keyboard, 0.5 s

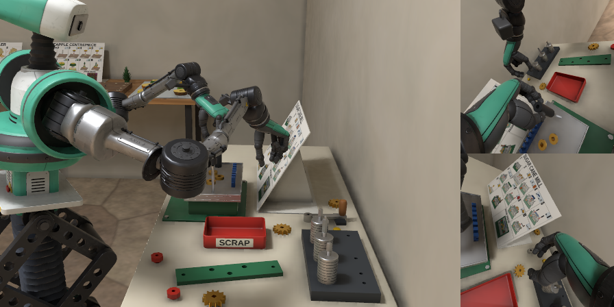R 107 477 1333, 0 100 1, 74 0 68, 32, tips 15 23 124, 23 70 125, 7 70 125, -10 40 66, -22 39 60. L -50 453 1422, -2 100 -4, -83 1 56, 15, tips 15 -31 125, 24 -61 126, 6 -60 125, -10 -43 56, -22 -42 51. Base. Camera 692, 0 33 95, 100 0 0

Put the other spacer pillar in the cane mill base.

R> x1 L> f50 x15 middle 1 0 0
